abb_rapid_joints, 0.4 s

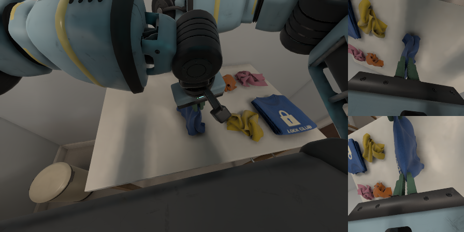R joints 140 13 -114 70 -63 102 -130, 547 -138 1004, -24 -26 -94, -3 96 -26, 7. L joints 135 1 -92 102 90 -73 104, 408 -134 1004, 23 -26 -94, 2 96 -27, 8. Torso joints 388. Base. Head -11 54. Camera 192 -14 1281, 57 -12 -81, -20 -98 0
T_ROB_R: MoveAbsJ [140.3,13.1,-113.6,69.6,-62.7,102.1,-129.9], vmax, fine, tool0;
T_ROB_R: g_MoveTo 7.1;
T_ROB_L: MoveAbsJ [135.4,0.9,-91.6,102.2,89.6,-72.9,104.2], vmax, fine, tool0;
T_ROB_L: g_MoveTo 7.6;
Set_torso [387.9];
Set_base [0.0,0.0,0.0];
Set_head [-11.5,54.3];

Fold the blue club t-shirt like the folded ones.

T_ROB_R: MoveAbsJ [137.2,8.6,-113.1,66.7,-63.2,100.6,-128.0], vmax, fine, tool0;
T_ROB_R: g_MoveTo 4.1;
T_ROB_L: MoveAbsJ [133.2,6.2,-93.7,108.9,86.3,-71.5,105.8], vmax, fine, tool0;
T_ROB_L: g_MoveTo 6.0;
Set_base [0.2,0.0,0.0];
